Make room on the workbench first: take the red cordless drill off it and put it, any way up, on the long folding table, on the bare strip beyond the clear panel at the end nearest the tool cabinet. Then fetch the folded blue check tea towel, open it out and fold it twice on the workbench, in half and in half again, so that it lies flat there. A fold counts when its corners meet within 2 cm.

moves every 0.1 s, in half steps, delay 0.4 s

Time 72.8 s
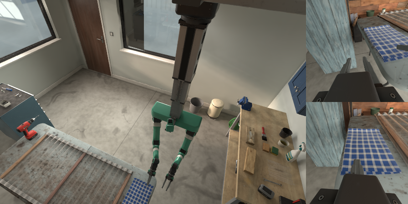C544 R504942392468558425412510546000e527911499 L548940381456552427414500551036e607918477

R423474537477524469500 L453504516500494500500
R423472537477522469500 L453504516
R425472538477522469500 L453504516500496500500
R425472538477522469500 L453504518500494500500
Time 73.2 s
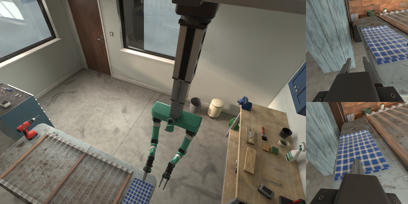C544 R490937399468554422423534555000e522914507 L539940384459552425412500548036e602917477

R425474538477524469500 L451502517
R423474538477524469500 L451504519500494500500
R423474538477524469500 L453502516
R425474536477522469500 L455502516500494500500
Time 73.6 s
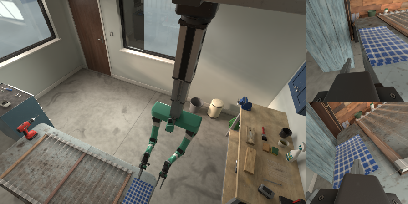C544 R479933405467550420436551558000e519916510 L532941386461552424411500546036e599916476

R428476535478520471500 L456502515
R438478531481518474500 L462502514500496500500
R451482525487514481500 L470502512500496500500
R467488517491510488500 L481502507
